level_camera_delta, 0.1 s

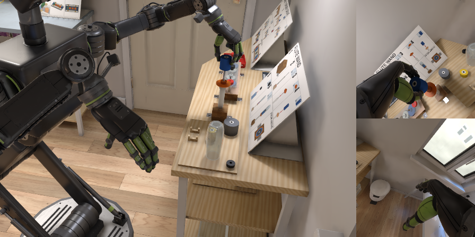R -90 517 580, 0 100 0, 91 0 -42, 96, tips 15 -12 123, 21 106 124, 4 106 125, -13 107 122, -28 104 102. L 193 564 1151, 1 100 0, -92 1 40, 34, tips 15 -20 124, 24 -69 125, 6 -70 126, -10 -43 56, -22 -42 51. Base. Camera 1623, 2 59 81, 100 -3 0

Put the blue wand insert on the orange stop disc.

R500500500500500500500 L500504500500500500485t501479495i499510498m500511497r500500500l501501501
